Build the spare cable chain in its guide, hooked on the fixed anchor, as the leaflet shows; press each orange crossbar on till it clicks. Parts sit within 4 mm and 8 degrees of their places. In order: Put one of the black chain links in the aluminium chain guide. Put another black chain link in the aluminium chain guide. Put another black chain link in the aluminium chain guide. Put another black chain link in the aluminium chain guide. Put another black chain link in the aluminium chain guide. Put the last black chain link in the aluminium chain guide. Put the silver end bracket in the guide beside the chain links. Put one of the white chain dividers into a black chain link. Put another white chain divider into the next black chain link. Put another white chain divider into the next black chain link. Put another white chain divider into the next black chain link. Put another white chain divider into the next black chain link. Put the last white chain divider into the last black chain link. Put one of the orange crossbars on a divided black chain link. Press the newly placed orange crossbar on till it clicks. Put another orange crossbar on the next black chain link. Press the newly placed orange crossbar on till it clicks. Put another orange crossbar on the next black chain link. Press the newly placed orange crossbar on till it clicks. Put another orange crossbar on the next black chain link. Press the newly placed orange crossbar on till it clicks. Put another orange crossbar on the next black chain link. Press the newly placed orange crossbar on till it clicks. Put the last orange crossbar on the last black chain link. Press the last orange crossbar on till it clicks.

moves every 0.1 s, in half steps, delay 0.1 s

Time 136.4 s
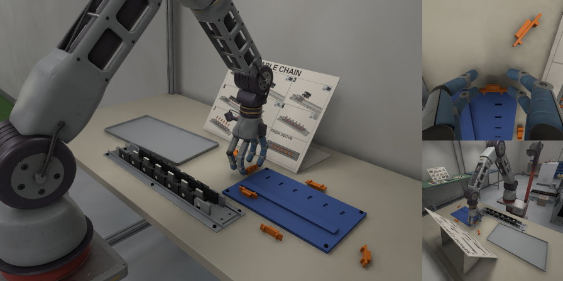C524 R527616468500600500571500570051t518467646i518533646m482535647r482465647e475489423

R452444507514502514500m500498499
R424462511523502524500m500497499
R399478513529502533500r500503499
R386486515533504537500m500497500r500503500
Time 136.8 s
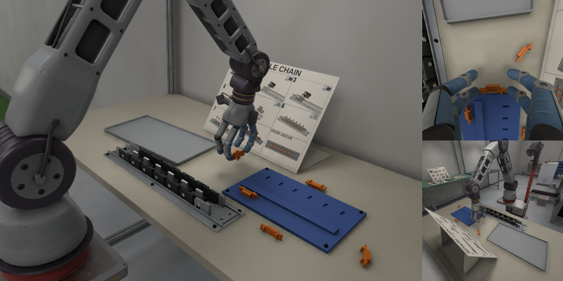C524 R515606470488599512572501570051t518467646i518534646m482535646r482465647e469482417

R380492516534504540500
R380492516534504542500m500497500
R381494514534502542500r500504499
R381494514534502542500m500496500
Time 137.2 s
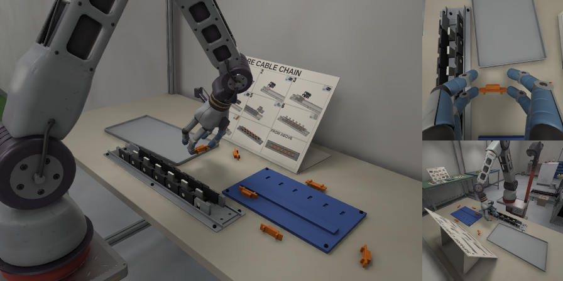C524 R490603474463586534573505568051t518467646i518534646m482535647r482465647e464478413

R381496514534502542500
R382498515534504542500
R382500515534502542500
R386502515532502539500r500504500
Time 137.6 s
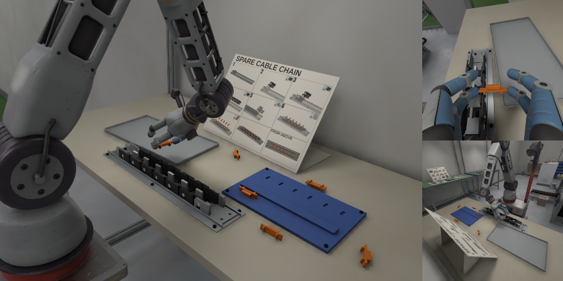C524 R465602477443562553573509568051t518467646i518534646m482535647r482466646e465479414

R407510512527502532500m500495499
R432520508520502525500
R461524504512500516500
R484522502r500505499
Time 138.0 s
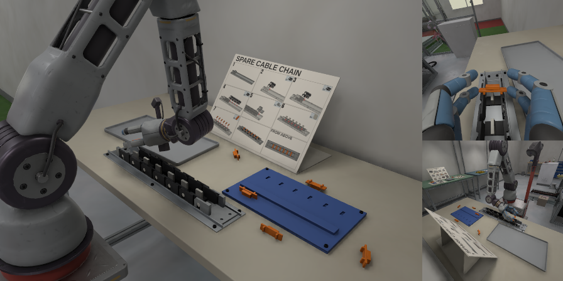C524 R447604480433539563571512569051t518467646i518534646m482534647r482465647e471486423

R496512501
Rm500495499
Rr500506499
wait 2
R500502498
R503504496502502500500
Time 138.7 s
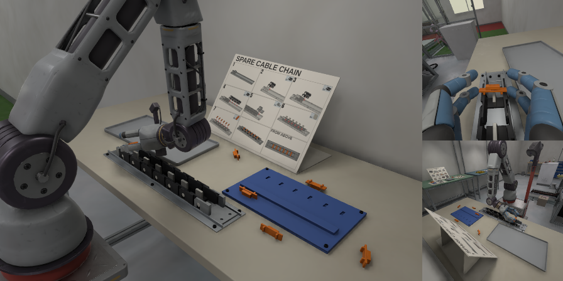C524 R446606480432538563571512569051t518467646i518534646m482534647r482466647e473489427

R503508494
R505512495
R504510499m500494499
R506504501
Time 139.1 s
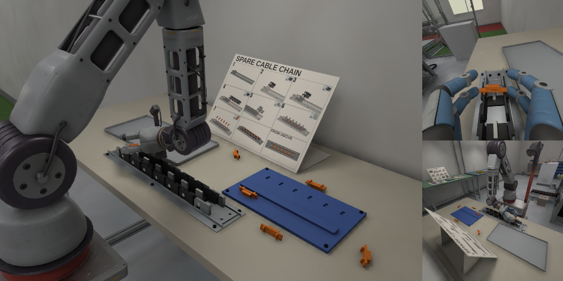C524 R446607479432537564571512569051t518467646i518534646m482534647r482466647e475491427

R502504498507500491500r500507499
R499508494517500482500
R497510493514500486500
R499510496
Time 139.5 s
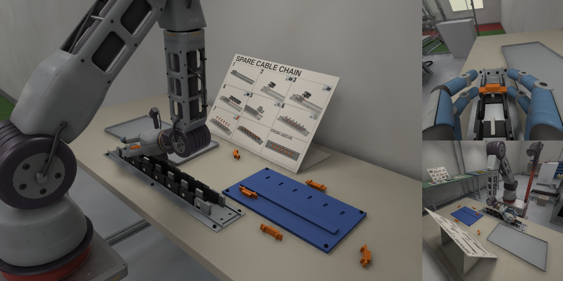C524 R447609479435537566572503569051t518467646i518534646m482534646r482466647e476491427

hold
hold
hold
Rt500496500i500504500m500498500r500503500
Rt500493500i500507500m500502500r500498500
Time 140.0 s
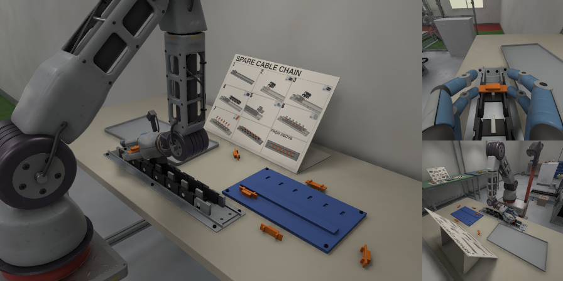C524 R447610478436537567572500569051t518467646i518534646m482534646r482466646e477492427

Rt500493500m500503500r500497500
Rm500504500r500496500
Rm500504500r500496500
Rm500504500r500496500
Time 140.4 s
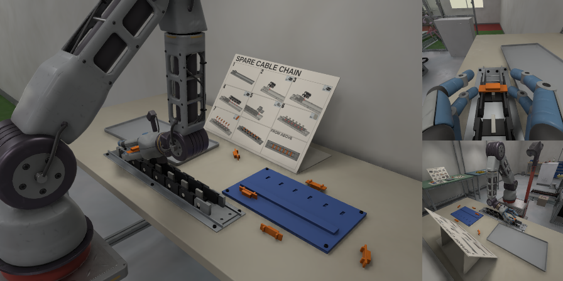C524 R447610478436537567572500569064t518460646i518540646m482537647r482464647e477492427

R500492500r500497500
R500478500
R500472500t500504500i500496500m500496500r500504500
R500476500t500507500i500493500m500492500r500508500
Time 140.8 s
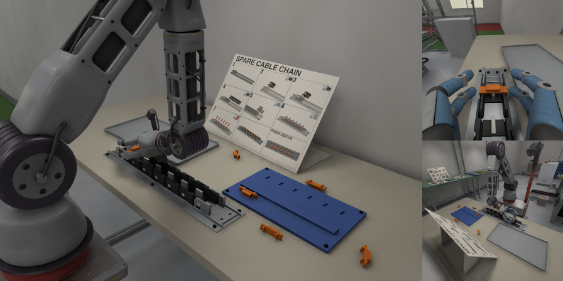C524 R447608478436537567572500570065t518459646i518540646m482540647r482460647e475491426

R500484500t500510500i500490500m500489500r500511500
Rt500511500i500489500m500488500r500512500
Rt500501500i500498500m500498500r500502500
Rt500508498i500487497m500488497r500512497
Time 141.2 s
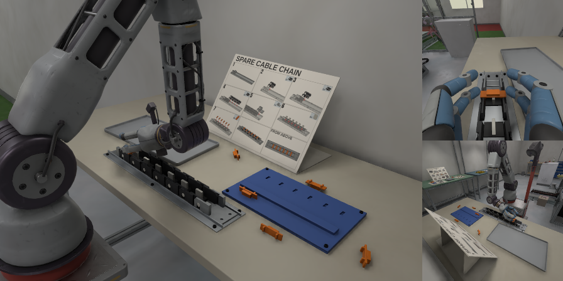C524 R447604478436537567572500569047t518469647i518532646m482531647r482470647e473488424

Rt500501500i500499500m500499500r500501500
Rt500504500i500496500m500496500r500503500
Ri500498500m500498500r500502500
Rt500513496i500481494m500481494r500519494
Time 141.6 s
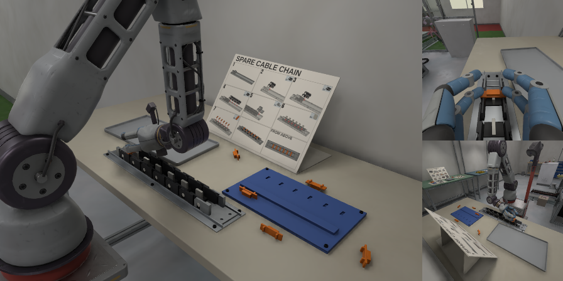C524 R447605478436537567572500569037t518473646i518526646m482525646r482475646e473488424

Rt500500501i500500501m500500501r500500501
Rt500502500i500498500m500499500r500501500
R502500498t500495502i500509503m500510503r500490503
hold
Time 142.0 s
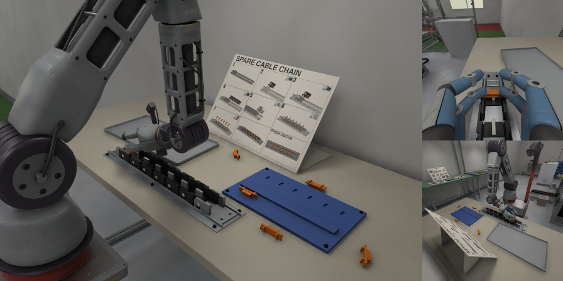C524 R447605478436537567572500569027t518477646i518520645m482520645r482480645e473488424

R500502500m500504501
R498506500
R500512500
R500514500
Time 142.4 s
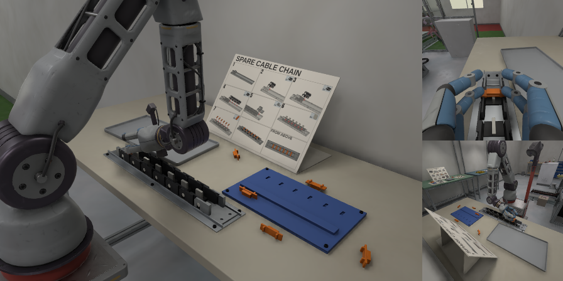C524 R447605478435537567572500570033t518476646i518524646m482524646r482476646e473488424

R500514500
R500514500
R502514500
R502516500
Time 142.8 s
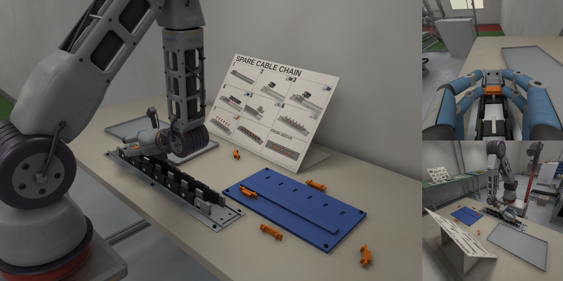C524 R447607478435537567572500570033t518476646i518524646m482524646r482475646e475490426

hold
hold
R500500500m500501501
R502484500497500495500r500500501
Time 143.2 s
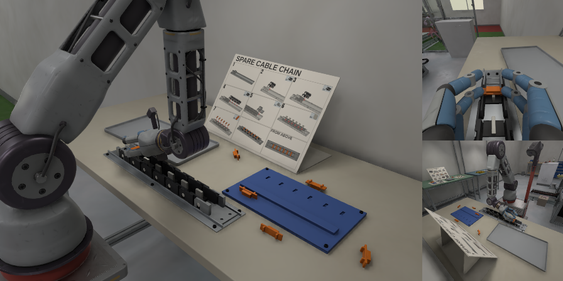C524 R447608478435536567572500570033t518476646i518524646m482524646r482475646e476491426

R516462502498498490500
R533448507495494479500t500498500i500503500m500502500r500498500
R564458516492488462500t500494501i500506501m500505500r500495500
R589476524488480446500t500491500i500509500m500509499r500491499
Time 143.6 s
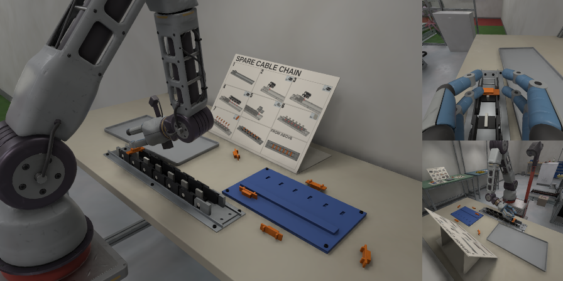C524 R452600479438545564569494572035t518474646i518525646m482526647r482474647e469483420

R611492529483474437500t500489500i500511500m500511500r500489500
R617498530482470435500t500489500i500512500m500512500r500488500
R623500531478468434500
R623502529475464436500
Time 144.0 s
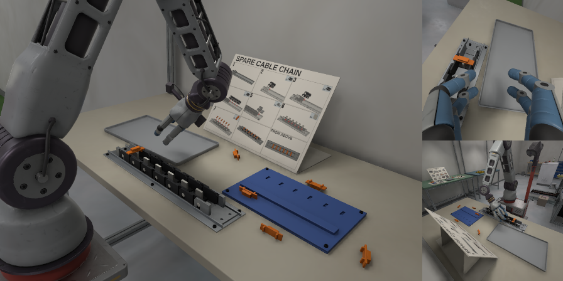C524 R475599484454576546547477585060t518462647i518537647m482538647r482462647e461477414

R623504531473460439500
R623506529470460445500
R619508528467460449500
R612514525466462454500
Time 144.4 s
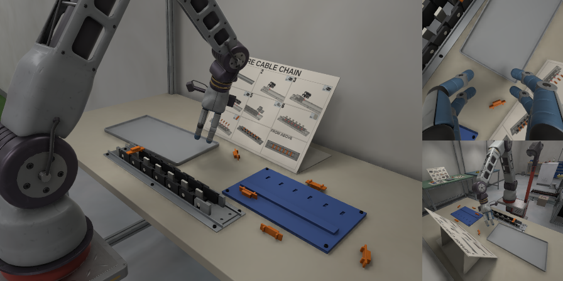C524 R501600490480596520512482598065t518459647i518541647m482541647r482459647e462480420

R584528519473470466500
R555544510481480479500
R524556504490490488500
R508560499
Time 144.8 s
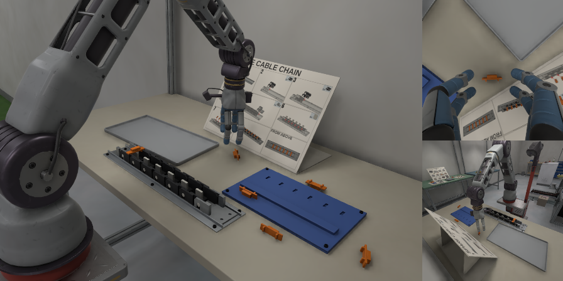C524 R517607493499600501491499600065t518459647i518541647m482541647r482459647e467488431

R500546498
R498532498
R498514500
hold
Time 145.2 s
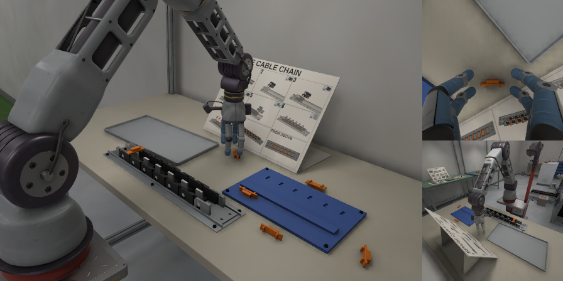C524 R517615492500600500491500600065t518459647i518541647m482541647r482459647e469493435

R500502500
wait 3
R500508500
R500516500498500502500
R500520500
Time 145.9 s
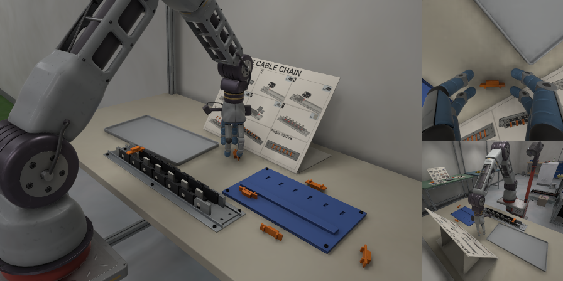C524 R517616492500600500491500600065t518459647i518541647m482541647r482459647e470493435

R500518500t500502500i500498500m500498500r500502500
R498512500t500505500i500495500m500495500r500505500
R500508500
Rt500505500i500495500m500495500r500505500
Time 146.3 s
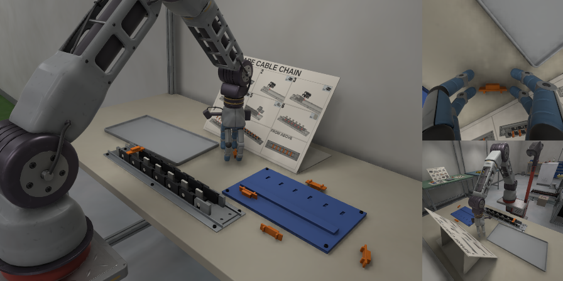C524 R517620492500600499491501600062t518461647i518539647m482539647r482461647e471495437

Rt500504499i500495499m500495499r500505499
Rt500512498i500483497m500483497r500517497
Rt500501500i500499500m500499500r500501500
Rm500499500r500501500
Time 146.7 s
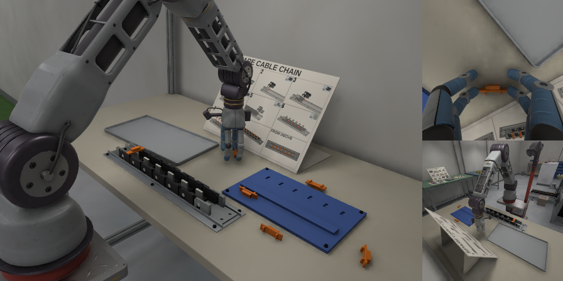C524 R517620492500600499491501600047t518468646i518531646m482534646r482466646e471495437

R500498500
R500488500
R498472500r500502500
R492450497502504502500
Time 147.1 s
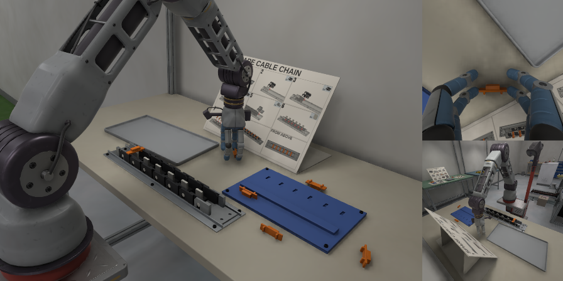C524 R517619492500600499491501600050t518467647i518533647m482535647r482465647e471495437

R483438493507508507500m500498500r500503500
R458444484515518519500
R431460473522530532500m500497500
R408476466528540543500r500503500
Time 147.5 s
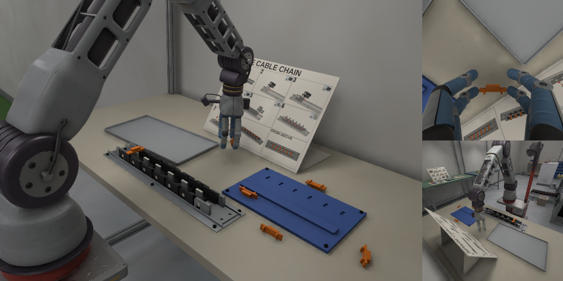C524 R513608491494600505497495600051t518467647i518534647m482535647r482465647e467488430

R397486460529546551500
R391490457528546559500
R391492457525544564500m500496499r500504499
R393494456520542566500
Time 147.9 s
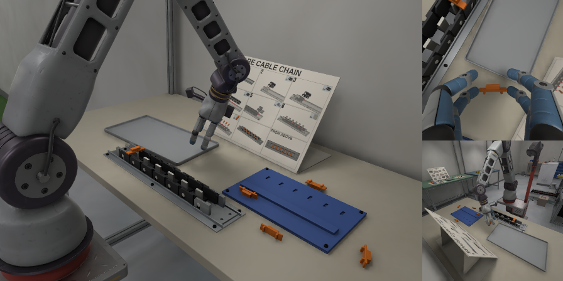C524 R492604484467590530532481593051t518467647i518534647m482535647r482465647e464480418

R393494456518538569500
R395496456516534571500
R401500459514530571500
R418508465509522560500m500496500
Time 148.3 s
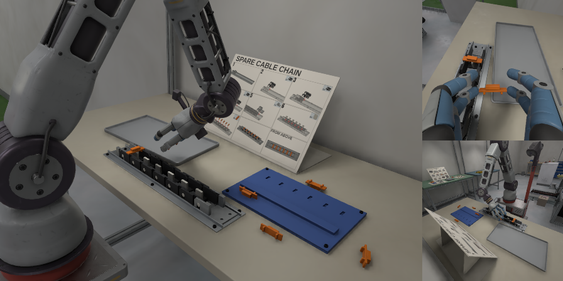C524 R469602475442562553563493577051t518467647i518534647m482534647r482466647e468480413

R441520475505514545500m500495500r500505500
R466524485502506527500
R485520494m500495499
R496512499r500505499
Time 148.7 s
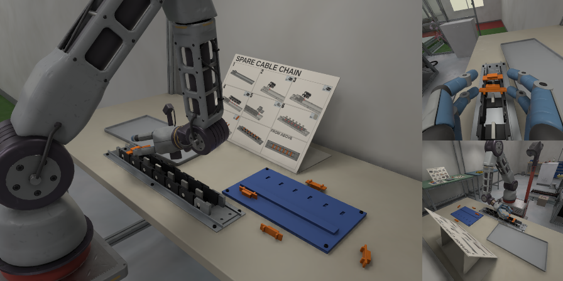C524 R456604470432539563571512569051t518467647i518534647m482534647r482466647e479488417

Rm500495499
hold
hold
R500502498502500500500
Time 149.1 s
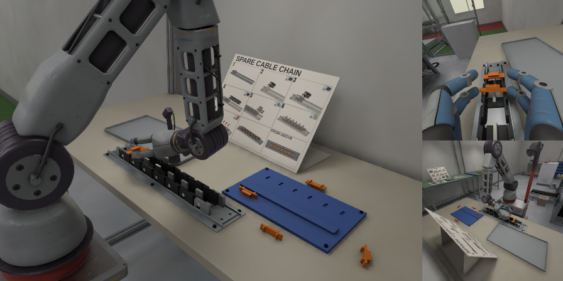C524 R456606470432538563571512570051t518467647i518534647m482534647r482466647e480489418

R501506496m500494499
R501508496r500506499
R501508496
R503508496
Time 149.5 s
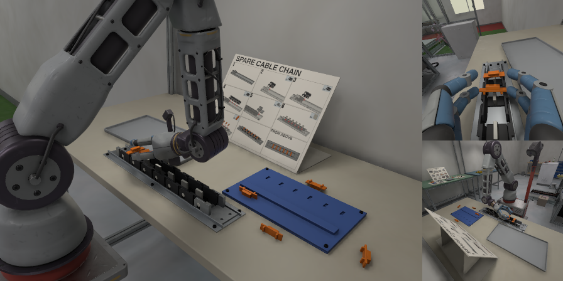C524 R456607470432537563571512570051t518467647i518534647m482534647r482466647e481490418

R503506496
R504504501
R506502503502500498500
R502504498510500489500m500494499
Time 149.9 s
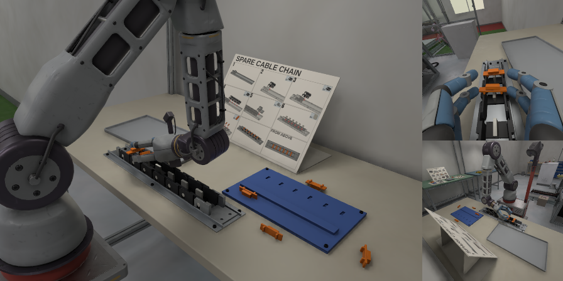C524 R456608469432537563571512570051t518467647i518534647m482534647r482466647e482491419

R499508494517500482500
R497510493514500486500
R499510496
Rr500507499
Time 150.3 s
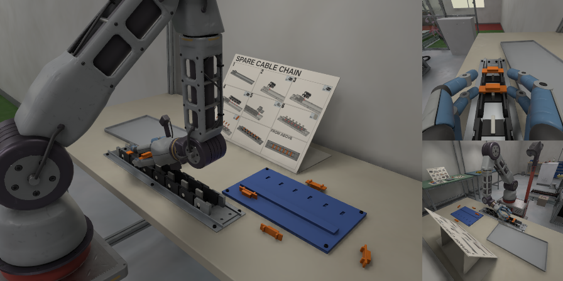C524 R456610468435537566571499570051t518467647i518534647m482534647r482466647e484492418

Rm500493499
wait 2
Rt500496500i500503500m500496500r500503499
Rt500493500i500507500m500501500r500498499
Rt500493500i500507500m500502500r500497499
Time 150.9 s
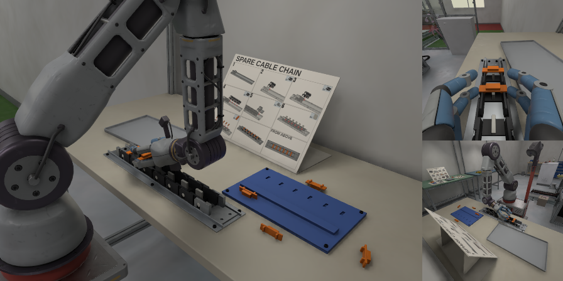C524 R456610468435537566571499570054t518465647i518535647m482535647r482466646e484492418

Rm500503500r500496500
Rm500503500r500495501
Rm500504500
R500492500
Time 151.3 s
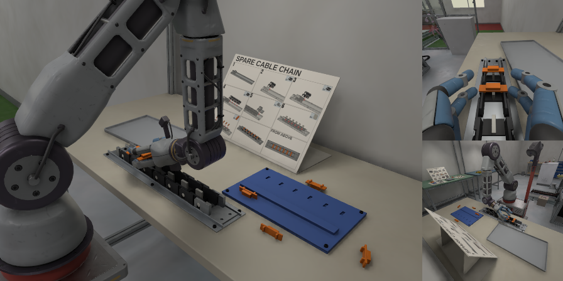C524 R456610468435537566571499570065t518459647i518540647m482538647r482461646e484492418

R500478500r500498500
R500472500500502502500t500504500i500496500m500495500r500504500
R500476500498502502500t500507500i500493500m500492500r500508500
R502484502498502502500t500510500i500490500m500488500r500511500
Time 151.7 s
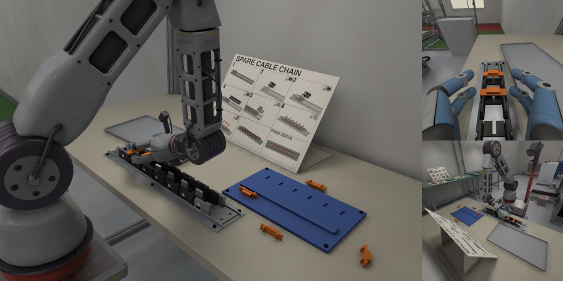C524 R456606468435537567572500570062t518461647i518539647m482538647r482461647e481490416

Rt500511500i500489500m500488500r500512500
Rt500503499i500496499m500496499r500504499
Rt500513497i500482496m500482495r500518495
Rt500502500i500498500m500498500r500502500
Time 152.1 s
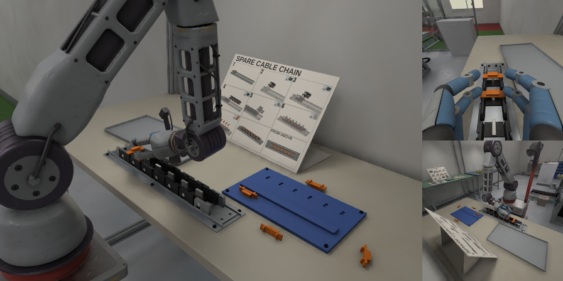C524 R457604468436537567572501569042t518471646i518529646m482527646r482472646e480488415

Rt500503501i500497501r500501501
Rt500506499i500491498m500492498r500509498
Rt500500501i500501501m500502501r500498501
Ri500502501
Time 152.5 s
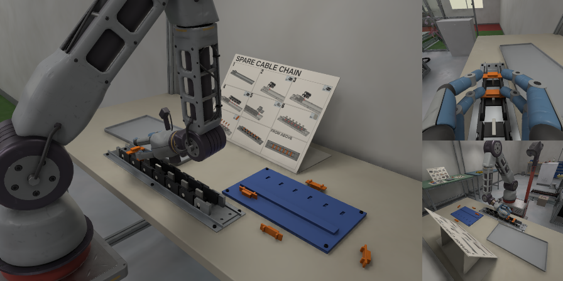C524 R457604468436537567572501569025t518479646i518520645m482519645r482481645e480488415

Rt500496501m500507502
hold
R500502498r500499500
R500504498
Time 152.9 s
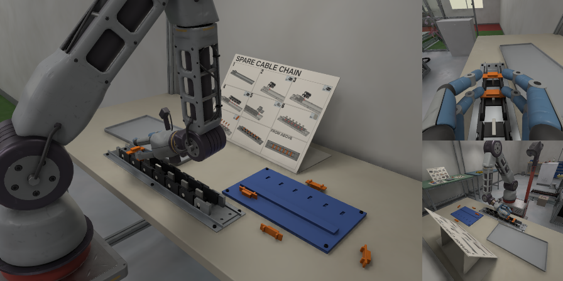C524 R457604468436537567572501569033t518475647i518524647m482524647r482476647e480488415

R500508500
R500512502
R500514500
R500514500
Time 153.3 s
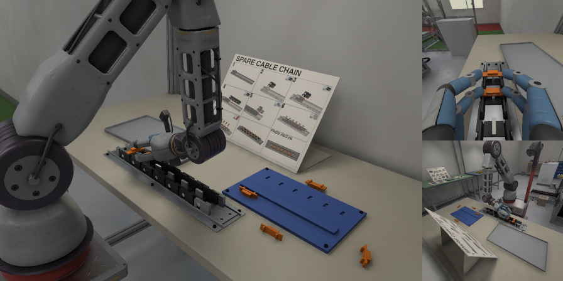C524 R457606468436537567572501569033t518475647i518524647m482524647r482475647e481489416

R500514500
R500514500500500498500
R500516500
hold
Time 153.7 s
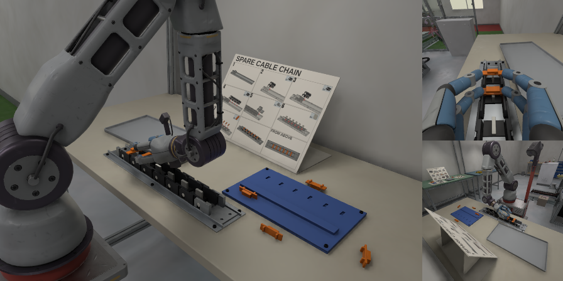C524 R457607468436537567572500569033t518475647i518524647m482525646r482475646e483491417

hold
R500502500
R504490499499500496500
R518474491501494482500
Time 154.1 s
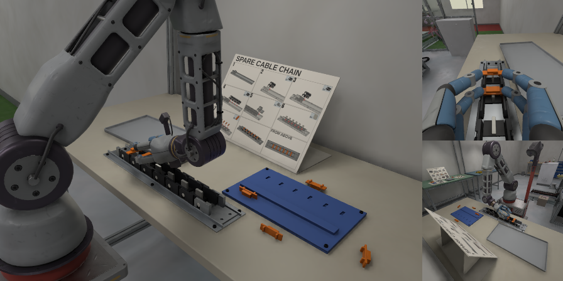C524 R457607468436537567572500569033t518475647i518524647m482525646r482475646e482491417

R536464479503488466500t500498500i500502500m500502500r500498500
R558470466504478448500t500495500i500505500m500505500r500495500
R575486457502468434500t500492500i500509500m500508500r500491500
R586496452501460427500t500490500i500511500m500511500r500489500
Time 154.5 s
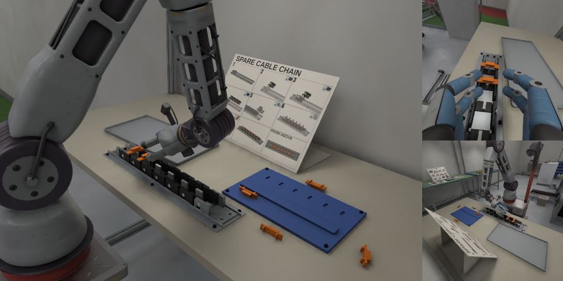C524 R466602463441553561561479577039t518472647i518527647m482527647r482472647e474481408

R591502449499454427500t500489500i500512500m500512500r500488500
R595504450496448431500t500491500
R595504448492444432500t500495500
R597504448490442436500
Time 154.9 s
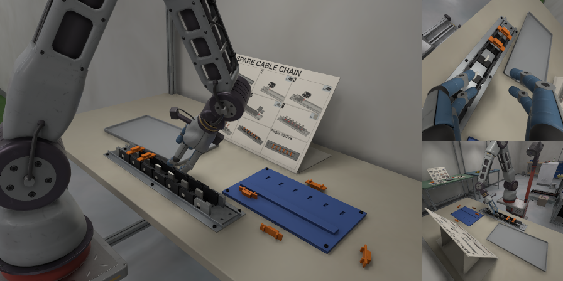C524 R485603452458580543515459590063t518460647i518539647m482539647r482460647e465474400

R599502448485438439500
R601504449480434444500
R601504449477434450500
R594510454474438458500
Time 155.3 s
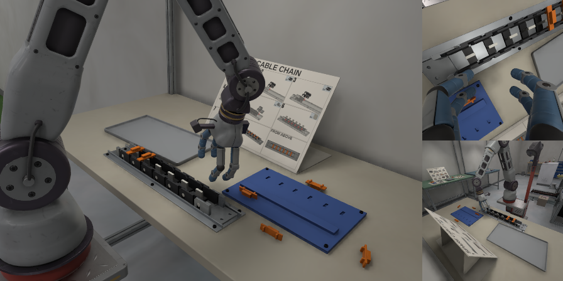C524 R506604440481596520460474588065t518459647i518540647m482541647r482459647e462473398

R581514460475446464500
R555528474482462475500
R531538484488478486500
R513540494493490495500
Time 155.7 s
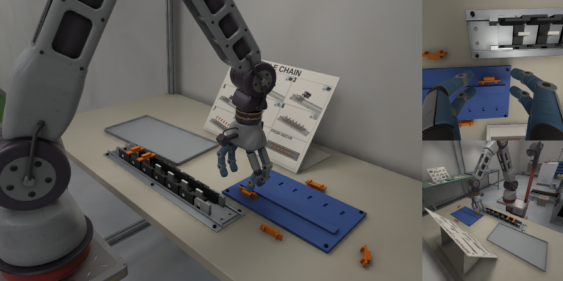C524 R521608432498600502430497571065t518459647i518540647m482541647r482459647e465474400

R502526498
R500514500
hold
hold
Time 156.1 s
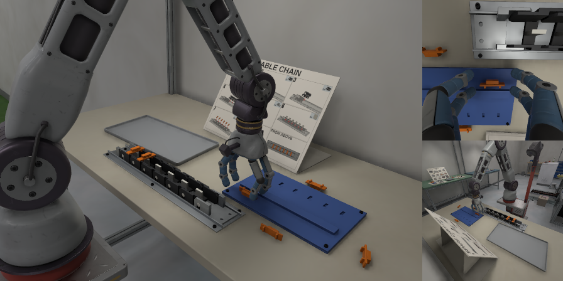C524 R522613432500600500428500569065t518459647i518540647m482541647r482459647e469477403

hold
R498510500
R498518500500502500500
R500522500
R500518500t500502500i500498500m500498500r500502500
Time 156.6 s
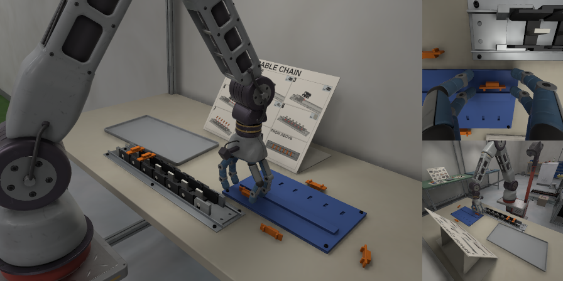C524 R522615432500600500428500570065t518459647i518540647m482541647r482459647e470478403

R500512500t500505500i500495500m500495500r500505500
R500506500
Rt500505500i500495500m500495500r500505500
Ri500495499m500495499r500505499
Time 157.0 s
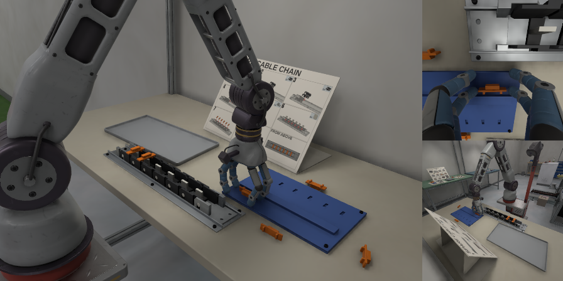C524 R522618432500600500428500570057t518464647i518536647m482537647r482463647e471479404

Rt500512498i500483497m500483497r500517497
Rt500502500i500498500m500498500r500502500
Rt500499500i500503500
R500498500i500508501
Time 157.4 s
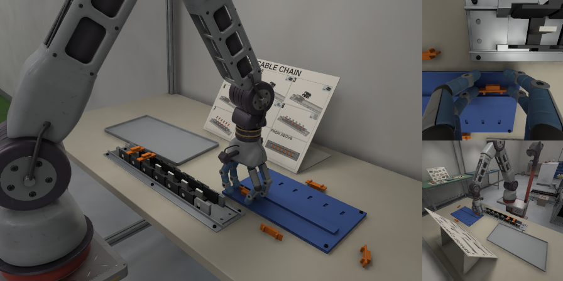C524 R522618432500600500428500570041t518471646i518527646m482534647r482465646e472479404

R500488500
R498474500500502500500r500502500
R490456502504508503500
R478448509507518509500m500498500
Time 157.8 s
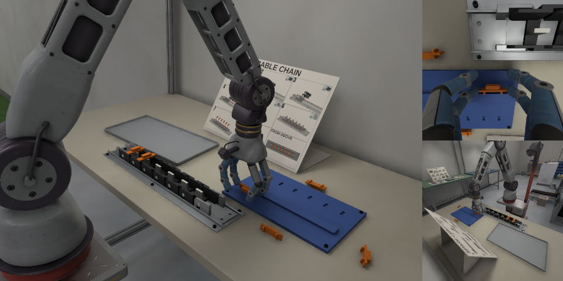C524 R522614432500600500429500571051t518467646i518534646m482535647r482465647e470478403

R457456518513534520500r500503500
R437474529520550531500
R422486535522560542500m500497500
R417492540521566550500
